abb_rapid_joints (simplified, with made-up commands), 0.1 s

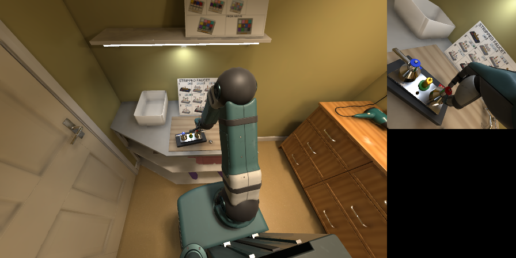R joints 1 31 127 -16 -2, 548 10 110, 1 -2 -100, 100 1 1, 13, tips 15 27 124, 16 66 125, 7 45 64. Torso joints 655. Base. Head -12 52. Camera 14 157 821, 61 -13 -78, -21 -98 0
MoveAbsJ [0.6,30.7,127.4,-15.7,-1.5], v10, fine, tool0;
g_MoveTo 13.1;
Set_thumb [14.9,27.2,124.3];
Set_index [15.6,65.7,125.1];
Set_middle [6.7,44.8,64.0];
Set_torso [655.4];
Set_base [0.0,0.0,0.0];
Set_head [-12.1,51.6];

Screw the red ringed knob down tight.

MoveAbsJ [-1.6,30.7,129.6,-21.8,-29.1], v300, fine, tool0;
g_MoveTo 12.8;
Set_thumb [14.9,27.4,124.3];
Set_middle [6.7,43.8,69.4];
